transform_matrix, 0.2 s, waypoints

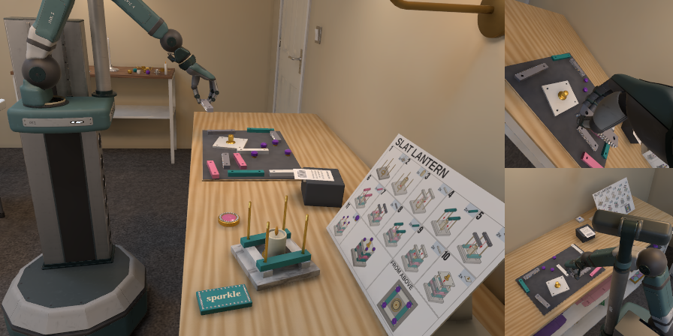R 57 531 198, 7 1 -100, -7 100 0, 17, tips 15 30 124, 21 61 125, 4 62 125. Base. Camera 1493 351 545, -89 23 -39, 23 97 5
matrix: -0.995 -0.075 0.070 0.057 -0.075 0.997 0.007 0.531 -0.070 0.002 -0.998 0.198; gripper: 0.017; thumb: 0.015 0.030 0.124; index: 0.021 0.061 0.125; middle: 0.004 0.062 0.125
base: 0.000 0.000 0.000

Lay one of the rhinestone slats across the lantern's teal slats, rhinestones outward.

matrix: -0.995 -0.078 0.069 0.058 -0.078 0.997 0.004 0.531 -0.069 -0.001 -0.998 0.198; gripper: 0.003; thumb: 0.016 0.047 0.118; index: 0.020 0.051 0.122; middle: 0.004 0.057 0.123
base: 0.043 0.000 0.000
